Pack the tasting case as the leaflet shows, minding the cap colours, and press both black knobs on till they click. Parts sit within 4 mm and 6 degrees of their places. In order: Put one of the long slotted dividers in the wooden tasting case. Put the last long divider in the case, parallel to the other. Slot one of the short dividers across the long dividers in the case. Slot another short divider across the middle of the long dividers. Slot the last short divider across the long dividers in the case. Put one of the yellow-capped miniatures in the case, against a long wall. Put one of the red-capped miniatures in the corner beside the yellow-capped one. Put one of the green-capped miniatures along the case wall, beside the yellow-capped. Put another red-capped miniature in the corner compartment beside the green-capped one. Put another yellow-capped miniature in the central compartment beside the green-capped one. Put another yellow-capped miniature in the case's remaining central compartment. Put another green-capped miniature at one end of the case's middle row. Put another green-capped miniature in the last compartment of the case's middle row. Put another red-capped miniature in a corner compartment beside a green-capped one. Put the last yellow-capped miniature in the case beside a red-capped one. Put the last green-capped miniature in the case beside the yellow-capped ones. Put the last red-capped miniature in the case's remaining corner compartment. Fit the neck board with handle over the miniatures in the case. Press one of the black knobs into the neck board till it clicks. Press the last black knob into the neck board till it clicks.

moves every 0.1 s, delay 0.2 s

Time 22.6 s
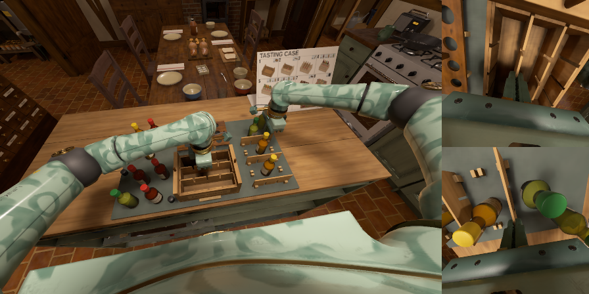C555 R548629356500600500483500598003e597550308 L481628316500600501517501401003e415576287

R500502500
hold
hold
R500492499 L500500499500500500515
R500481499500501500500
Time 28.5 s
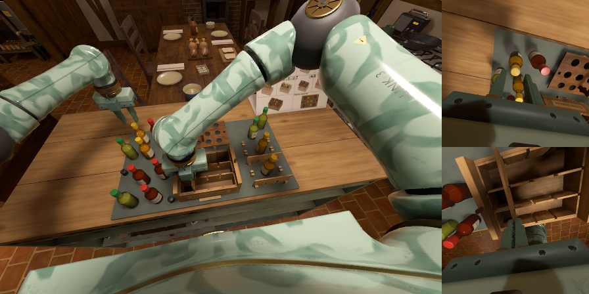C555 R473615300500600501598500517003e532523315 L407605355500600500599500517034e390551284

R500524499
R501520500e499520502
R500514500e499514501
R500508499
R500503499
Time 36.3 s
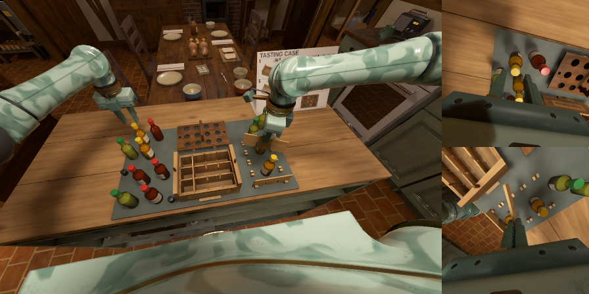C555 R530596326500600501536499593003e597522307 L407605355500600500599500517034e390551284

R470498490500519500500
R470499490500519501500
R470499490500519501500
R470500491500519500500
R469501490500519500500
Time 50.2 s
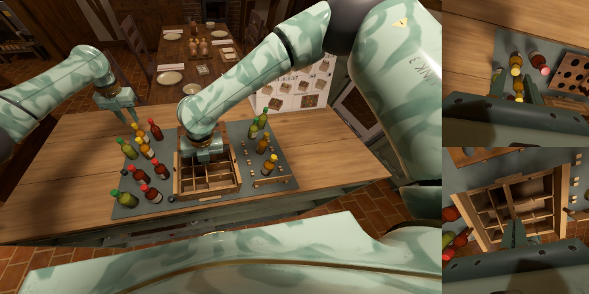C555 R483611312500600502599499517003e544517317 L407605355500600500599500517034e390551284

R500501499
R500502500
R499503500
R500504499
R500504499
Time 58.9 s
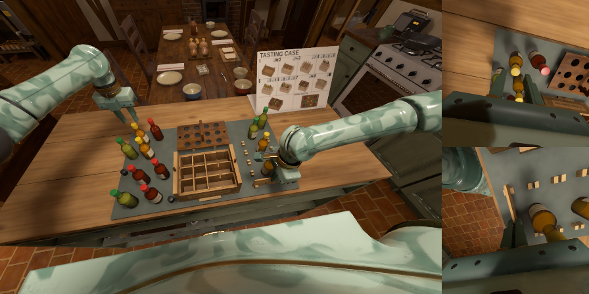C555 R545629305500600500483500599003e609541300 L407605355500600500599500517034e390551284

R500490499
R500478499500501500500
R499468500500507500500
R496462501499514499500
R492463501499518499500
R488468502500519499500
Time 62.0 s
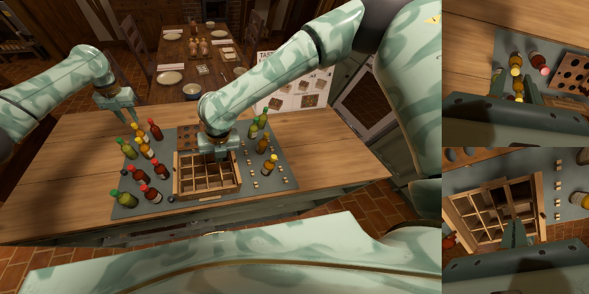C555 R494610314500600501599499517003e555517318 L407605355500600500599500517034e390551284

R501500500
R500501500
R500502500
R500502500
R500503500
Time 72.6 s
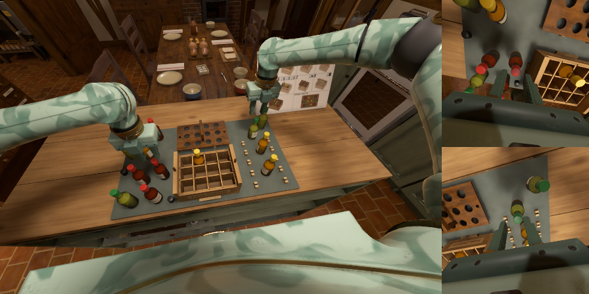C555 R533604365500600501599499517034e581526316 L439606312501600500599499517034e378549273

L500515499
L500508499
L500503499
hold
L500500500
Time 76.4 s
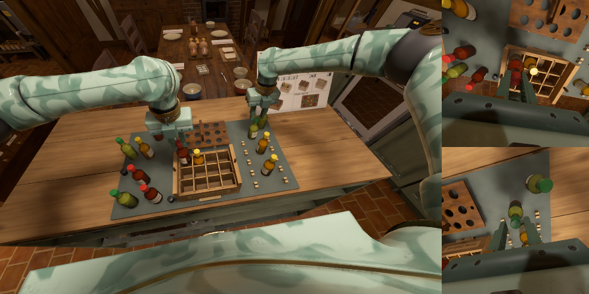C555 R534612365500600500599500517034e580531316 L463597319499600500599501517020e397543290

L500526499
L500522499
L500516500
L500508500
hold
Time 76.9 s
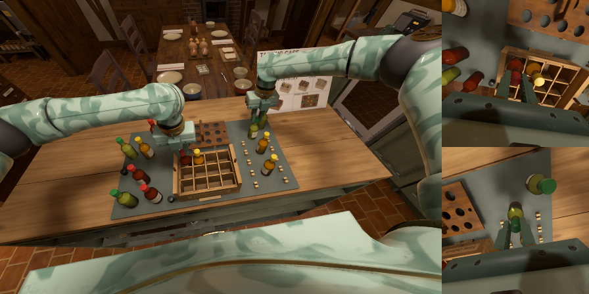C555 R535613365501600500599499516020e580531317 L463610319499600500599501517020e398551289

hold
R500492499 L501499500500500500514
R499482498
R495466495e503477496 L500499499
R489457490e500471495 L499498498
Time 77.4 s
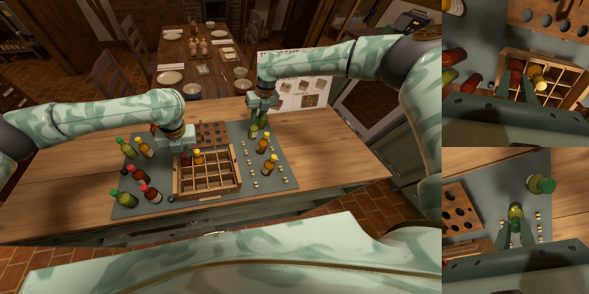C555 R534611365501600500599500516020e581529316 L463612319499600500599501517034e398552289

R482456484500499500500 L499491499
R475461478 L499484501
R469469473 L494481507e496491499
R465476470500500500500 L486481514
R463483468 L476487523
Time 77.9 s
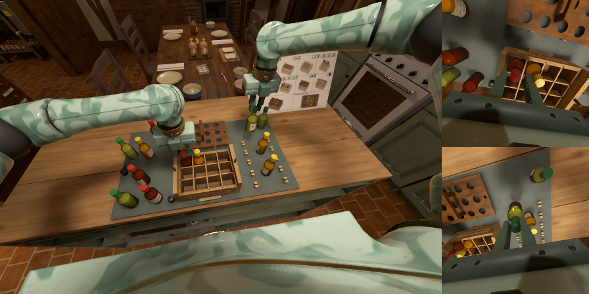C555 R523590356500600500599500517020e579515314 L462606320499600500599500517034e397549289

R462490467 L469494531
R462495466 L465498535
R461498466 L465499535500500500500
R461501466500500500500 L465500535
R463504468 L465501535
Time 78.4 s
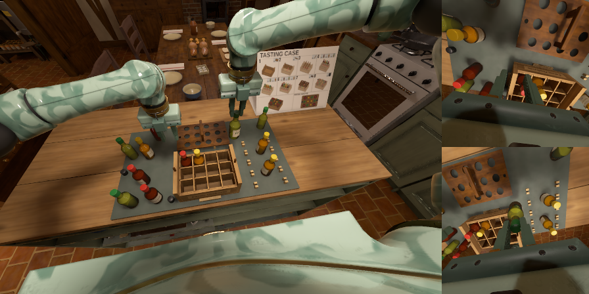C555 R505585340500600501599500517020e567508314 L447603334500600500599500517034e393547287

R468511471500499500500 L465501536
R474516477 L467502535501500500500
R485516486 L470502532
R495513494 L474503528
R500507498 L481503520
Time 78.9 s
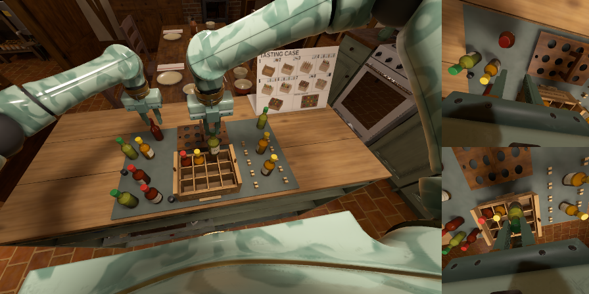C555 R488591326501600501598499517020e553508315 L429603353501600499599499517034e397549289

L489503511
L495502505
hold
hold
R500499500
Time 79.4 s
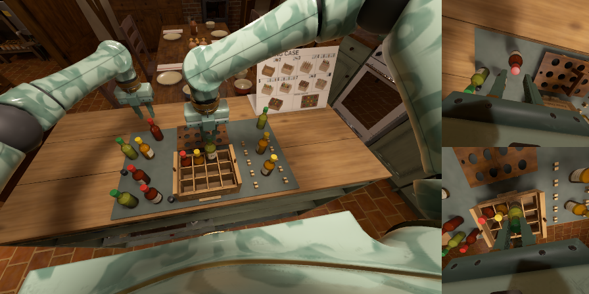C555 R487594325500600501598500517020e552509315 L421605361501600500599499517034e401549291

hold
R500500499 L500505500
R500502498 L500512501
R500505498 L501517501
R500508499 L501518500
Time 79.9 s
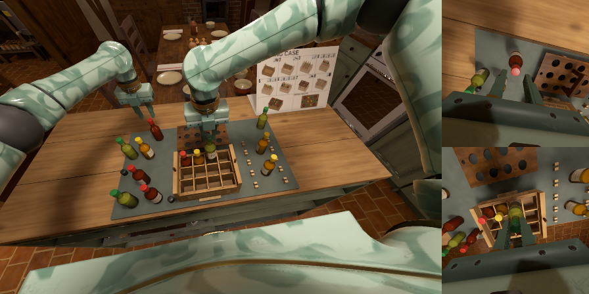C555 R487594325500600501598500517020e552510316 L421607361500600500599500517034e402551292

R500514500 L501514499
R500520499 L500509499500500500466
R500525499
R500526499
R501522499
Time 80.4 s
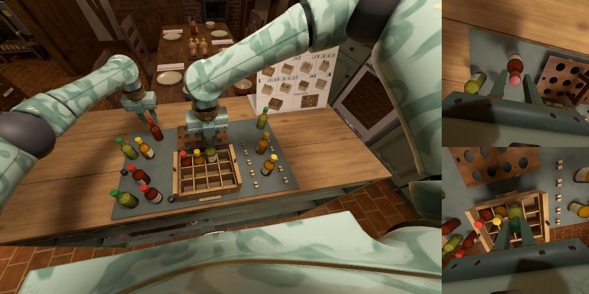C555 R487602325500600501598499517020e550515317 L421614362500600500599500517020e404554292

R500515499
R500507500
R500502500
L500501500
hold
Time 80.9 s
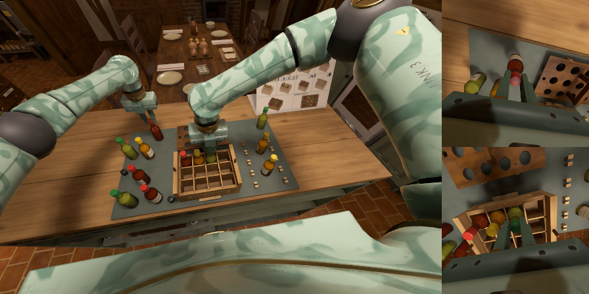C555 R487611325500600501598499517020e549520318 L421614362500600500599500517020e403554292

hold
R500500500500500500514 L501490499
L502477499
L506461497
R501497498 L513450494
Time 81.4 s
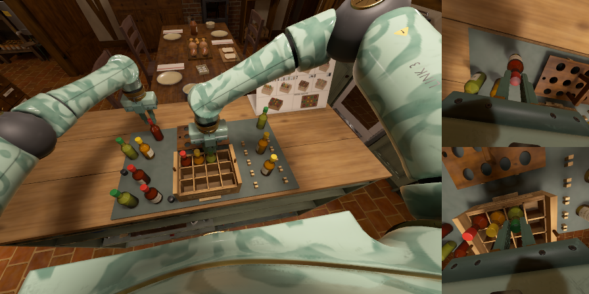C555 R487612325500600501598499517034e549520318 L422611361500600500599500517020e403552291

R501489499 L521449490
R502480499e505483496 L528453487
R510478499 L535459483
R521482497 L541464480
R537490495 L546471478
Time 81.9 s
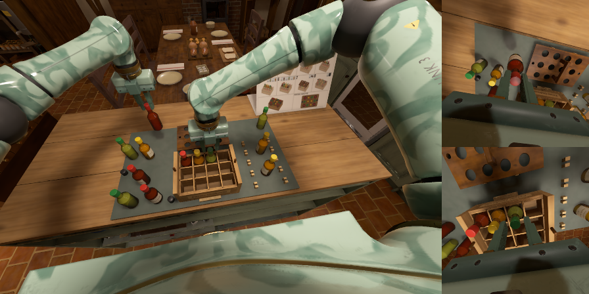C555 R488606325500600502598500517034e552515317 L432587357500600500599500517020e401539292

R551496494 L549478477
R557499493 L551485476
R556500493 L551491475
R556500493e556507485 L552495474
R555501493e560515481 L552497474
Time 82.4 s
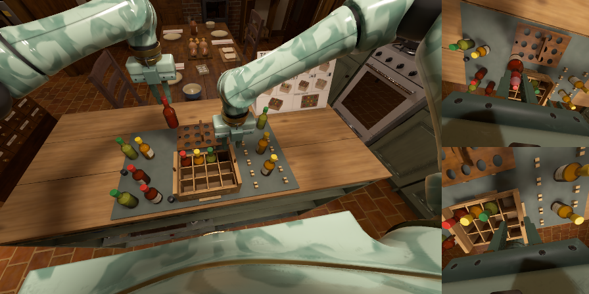C555 R514602322500600502598500517034e576511313 L459575343500600500599500517020e407530295

R552503494e557522478 L552499474
R547503495e553525475 L551499475
R534503496e536522480 L549498476
R521504497e521514487 L546501476
R509503499 L536509481
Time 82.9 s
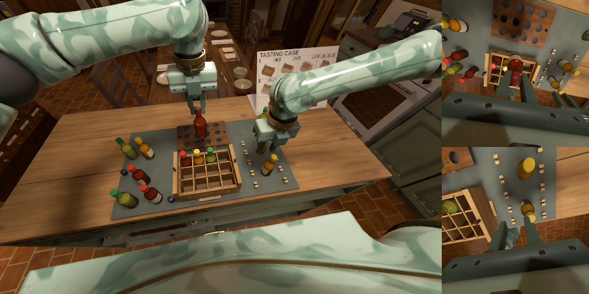C555 R538603319500600501599500517034e604522302 L484575332500600500599500517020e422526299

R503501499 L523520488
L511533494e506525503
L503540498e502532503
L500532499
L499521499501500500500
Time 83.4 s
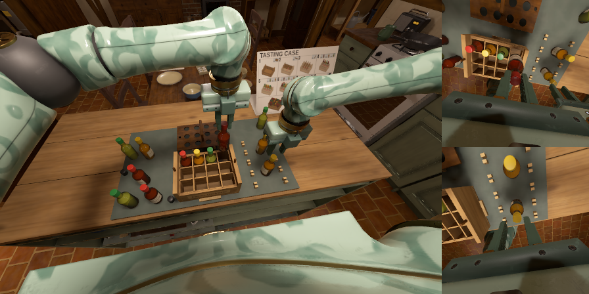C555 R542604318500600501598499517034e607523300 L498586325500600500599500517020e430534301

L499509499
hold
L500499500
hold
R500501500
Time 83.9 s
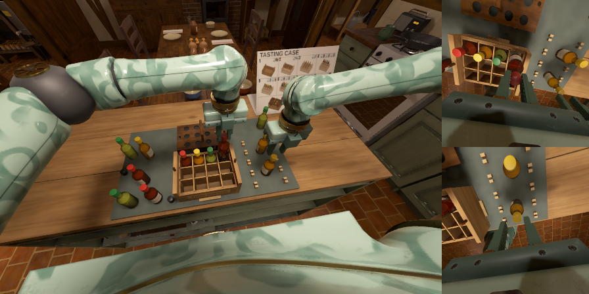C555 R542604318501600501598499517034e607523300 L498594325500600500599500517020e430538301

R502506500 L500500500
R503512499499501501500 L500502500499500500500
R503517499 L500505500
R502519500 L500508500
R500515500 L500515499
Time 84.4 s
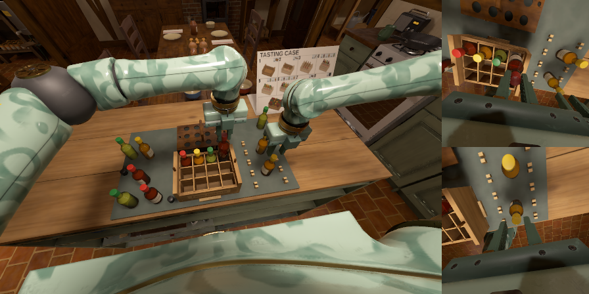C555 R543608318500600500599500517034e607526300 L498595325500600499599500517020e431539301

R499509500500500500466 L500522499
R500504499 L500526499
R500501499 L500526499
L500522499
L500515499
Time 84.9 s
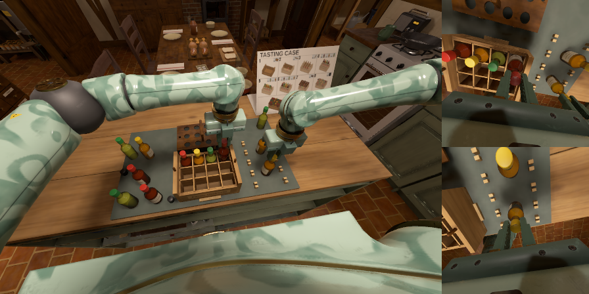C555 R543613319500600500599500516020e607529301 L498606325500600499599500517020e431547300

L499508500
hold
hold
hold
L500500500500500500514
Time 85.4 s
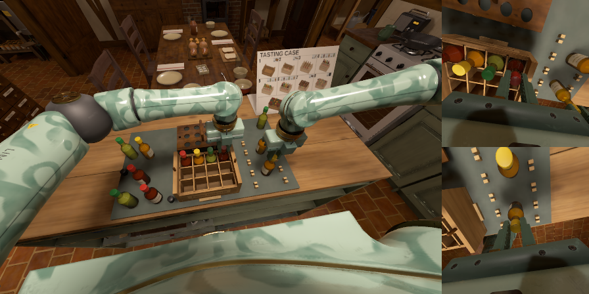C555 R543613319500600500599500516020e606529301 L498612325500600499599500517020e431550300

hold
hold
L500499499
R500496499 L500494499
R500487499 L500486500
R498472500 L496481500
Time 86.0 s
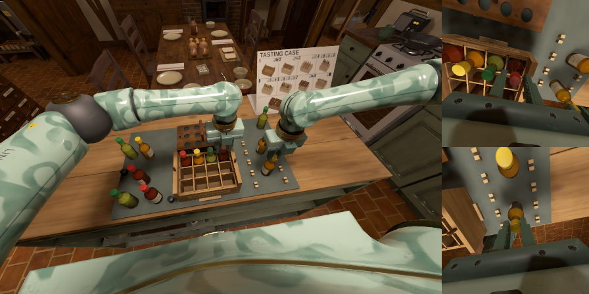C555 R543613318500600500599500516020e607528301 L498612325500600499599500517034e431549300

R494457499 L489480501
R487450498501500499500 L476484503e478493498
R479451498 L461491505e466498495
R471456497 L451497506e458500491
R464462496 L449499506e459500489
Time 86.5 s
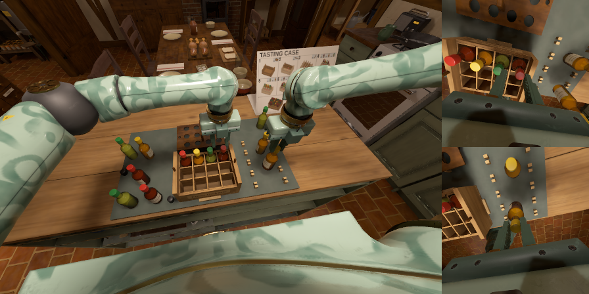C555 R539594318500600501599500516020e604516300 L491603326500600500599500517034e421545299

R458471495 L449500506e459502486
R453481495 L450500506
R449489495 L450499507
R447495495 L449500507
R448502494501499500500 L449500506
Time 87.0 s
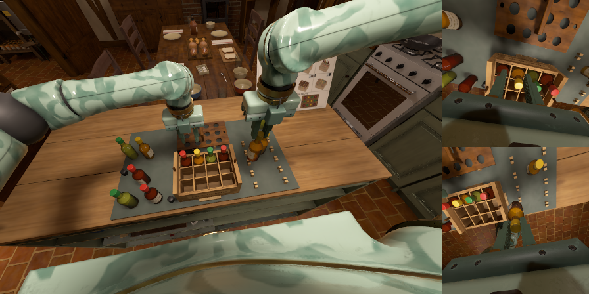C555 R517579316500600501599500516020e583503307 L464603330501600500599499517034e400545291

R450510494 L449500506
R459521495 L450501506
R471531497500500501500 L450502506
R484531498 L453502506
R494523499 L457502506
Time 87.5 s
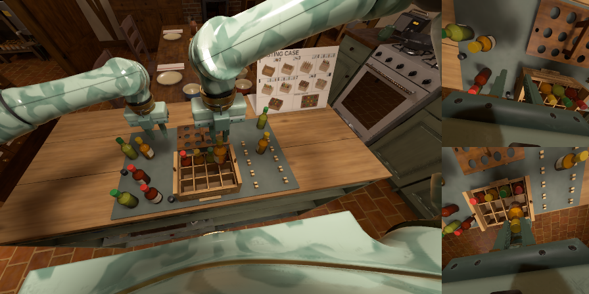C555 R491587313501600501599499517020e558506314 L433603333501600500599499517034e385546280

R499512499 L466502504
R501505499 L478503502
L488502501
hold
hold
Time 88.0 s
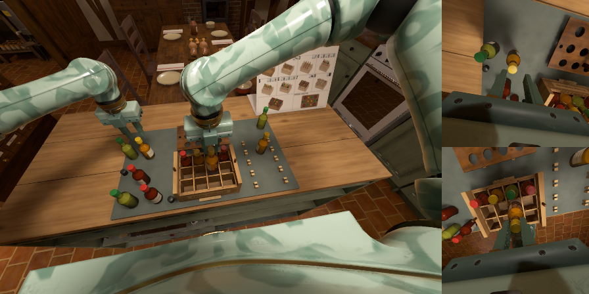C555 R489594313500600501599499517020e555510316 L418605335501600500599499517034e379547275

hold
hold
R500500500499500500500 L500505500
R500502500498500501500 L500512500
R500505500 L501518500e502514499
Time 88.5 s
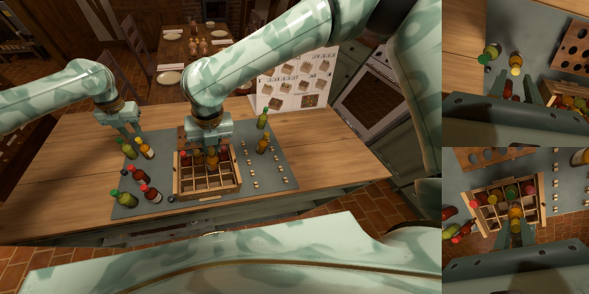C555 R489594313500600501599499517020e555510316 L417605336500600500599500517034e379547275

R500508500 L501519499
R500515499 L500515499
R500521499 L500508499501500500466
R500525499 L500503500
R500526499 L500501500
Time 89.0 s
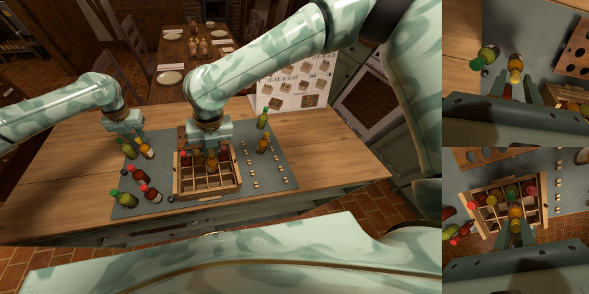C555 R489600313500600500599500517020e554515317 L417613336500600500599500517034e380553274

R500522499
R500515500
R500507500
hold
hold
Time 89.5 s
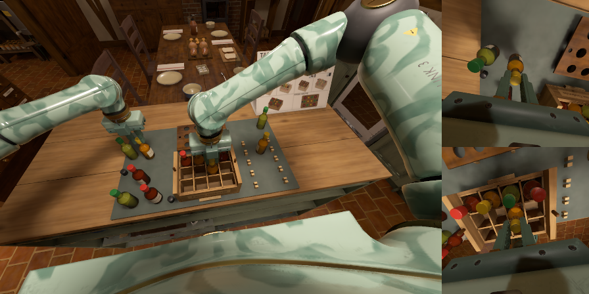C555 R489611313500600500599500517020e552522319 L417614336501600500599499517020e380553274

R500500500500500500514 L500491500
L501480499
L504465498
R501498499 L508454496
R501490499 L514450494
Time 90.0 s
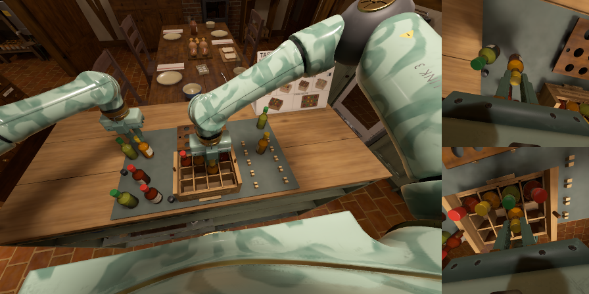C555 R489611313500600500599500517020e552522319 L417608335500600500599500517020e379549274

R502480502 L521453491
R509476510 L528457488
R518476521 L533461485
R527480532 L539468483
R532486538 L543476481
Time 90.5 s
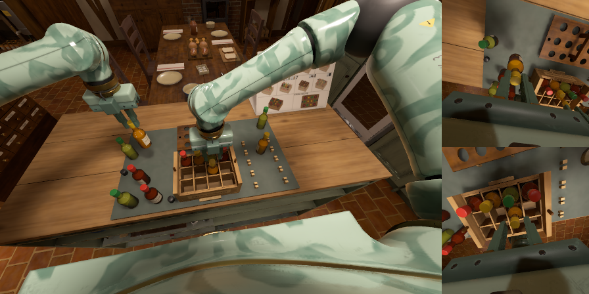C555 R491603316500600500599500517034e559516318 L428584331500600501599500517020e381534277

R534491541501500500500 L546484479
R535494542 L547491478
R535496542501500499500 L548496478e524491517
R534498541 L548498478e527495518
R534499542 L548499478e528493517
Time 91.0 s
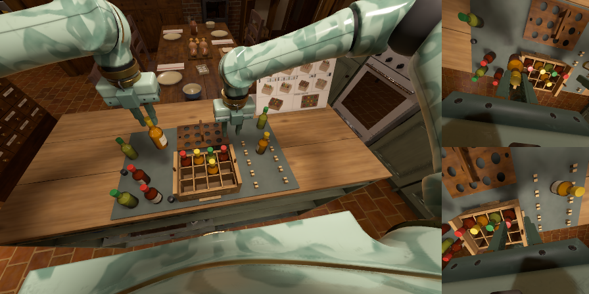C555 R509597337499600500599501517034e575518316 L451575320500600500599500517020e391525285

R535500542 L545501479
R534502542 L537512482
R534503541502500500500 L527525486
R533505542 L515535492
R533507542 L505538497e503530505
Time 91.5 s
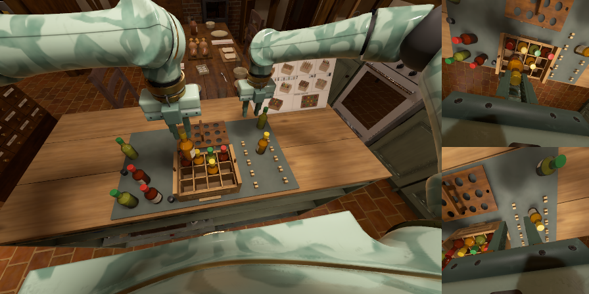C555 R528597360500600500598500517034e581524315 L474579310500600500599500517020e405525293

R531510539 L500530499
R526511534 L499518499
R518511522 L500507499
R509510512 L500502499
R503506505502500499500
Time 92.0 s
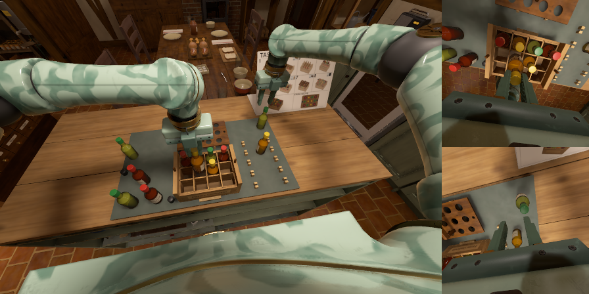C555 R545602380500600500598500517034e578533317 L477594309500600500599500517020e406535294

hold
hold
hold
hold
hold
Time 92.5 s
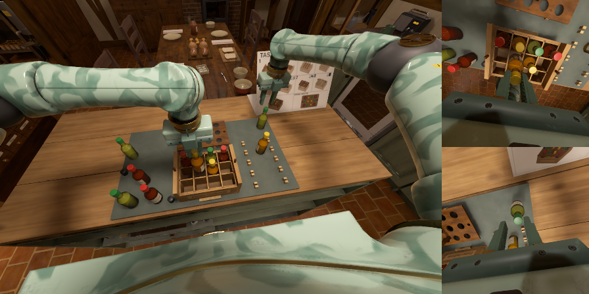C555 R546604382500600501598499517034e577534318 L477594309500600500599500517020e406535295

R502505498499501500500 L500501499
R505511497 L500503499
R505517498 L500505499499500500500
R503519498 L500508499
R500515499 L500515499
R500508499500500500466 L500521499
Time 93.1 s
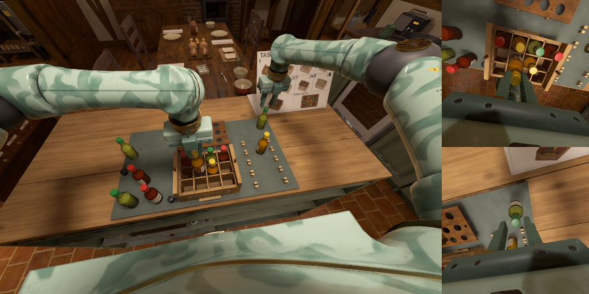C555 R548610381500600500599499517034e577538318 L476596309500600499599500517020e406537295

R500503500 L500525499
L500527499
L500522499e498522497
L500515499e500516498
L500507499e499507499
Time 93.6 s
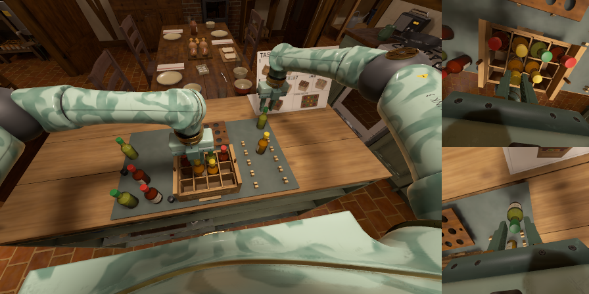C555 R548614381500600500599500516034e577540318 L476609309500600499599500517020e406547294

Le500501500
R500500499
hold
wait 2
R500489499 L500500500500500500514
R499477498
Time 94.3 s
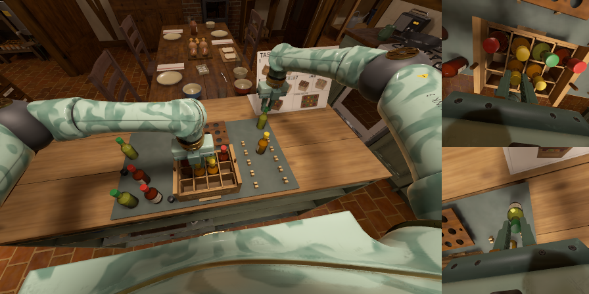C555 R548613381501600501599499517020e577539318 L477612309500600499599500517020e407549294

R496462495e506476498
R492452489e508468496 L500498499
R488448482 L499490499
R484453475 L499482499
R480458469 L494478502
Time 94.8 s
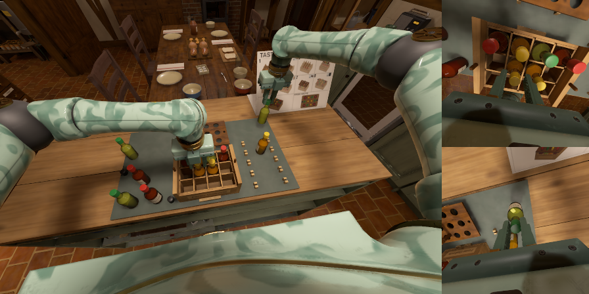C555 R546596378500600501599499516020e581527315 L477611309500600499599500517034e406548294

R476464465 L486480504
R472471461 L472488509
R470478458 L459496513
R469485455 L452499516
R468491454 L451500516
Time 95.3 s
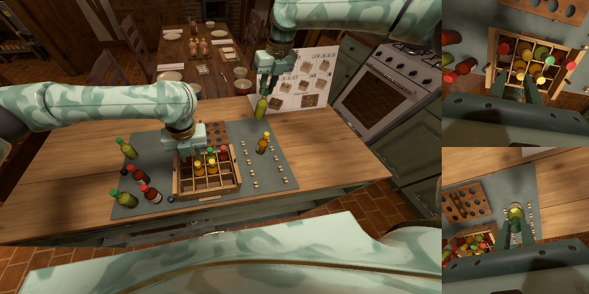C555 R533578360500600501599499516020e585513311 L468602312500600499599500517034e397542290

R468495454 L451500516
R469498454 L451500516
R468499453e483483499 L451500517e477505478
R468499454 L452500516e481507480
R469499455 L451500516e483504481
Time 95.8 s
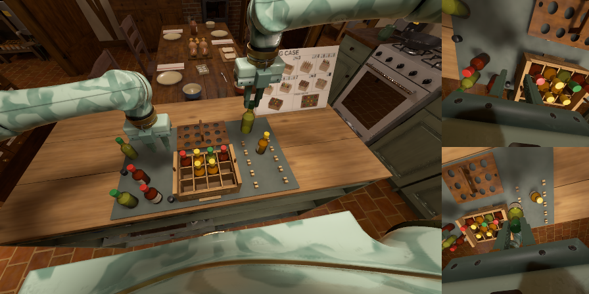C555 R516575337500600502599500516020e581505309 L441602321501600499599499517034e381543278

R471501457 L451501516
R478510467 L452501516
R486522479 L452502516
R493533490 L457502515
R498538496 L462502513
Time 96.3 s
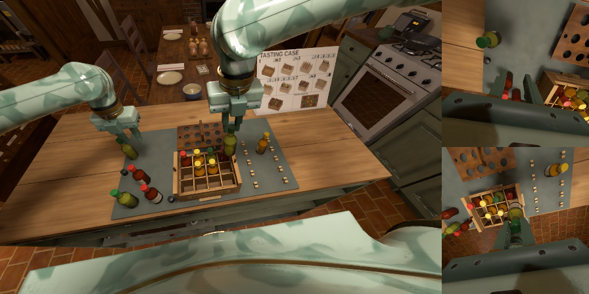C555 R502578317500600502599500517020e570502311 L415603330501600499599499517034e375546270

R500532499500499500500 L473502510
R500520499 L483503505
R501508499500500500500 L493502502
L498500500
hold
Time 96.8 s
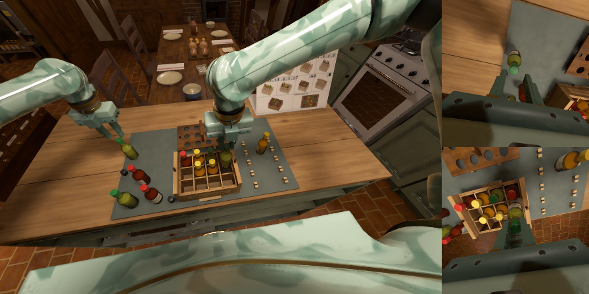C555 R501594315500600501598499517020e566509315 L399605335501600499599499517034e374547268

R500499500
hold
hold
R500501499 L501505500501500500500
R500504499501500499500 L501512500
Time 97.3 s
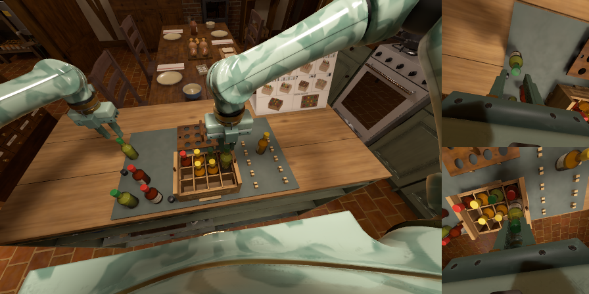C555 R501594315500600501599499517020e566509315 L399605335500600499599500517034e373547268

R500506500 L501517500
R500508500 L500518500
R500515499 L501515499
R500521499 L501509499500500500466
R500525499
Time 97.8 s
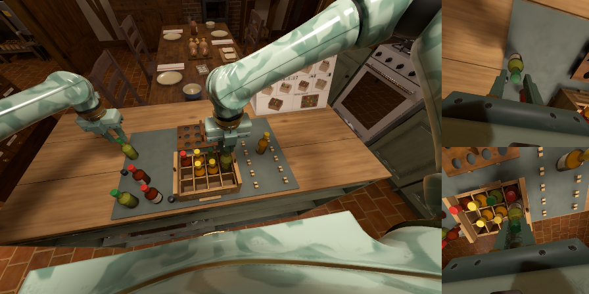C555 R501600315501600502599498517020e564512316 L399614335500600500599500517033e374551268

R500526499 L500501500
R500522499
R500515500
R500507500
R500502499
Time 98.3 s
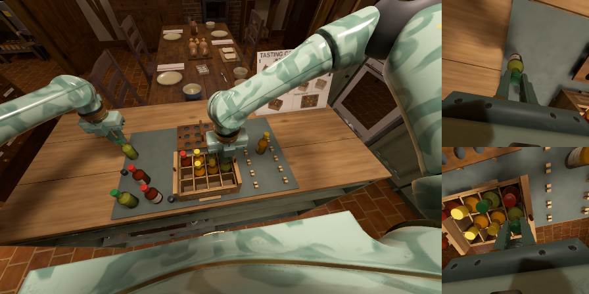C555 R500611315501600502599498517020e562520318 L399614335500600500599500517020e374551268

hold
R500499499499500500500
hold
hold
R501500500500500500514 L500490500
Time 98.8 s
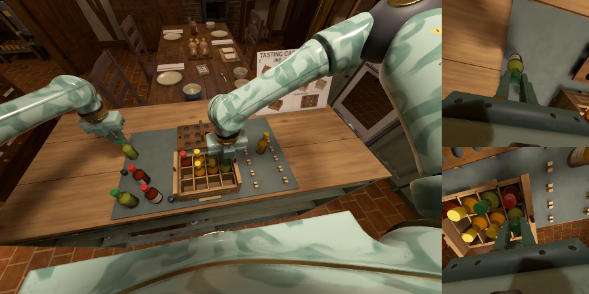C555 R500612315501600501599498517020e562521319 L399614335500600500599500517020e374551268

L501477499
L506460498
R500497499 L512450495
R500489500 L519447492
R501481501 L526450489
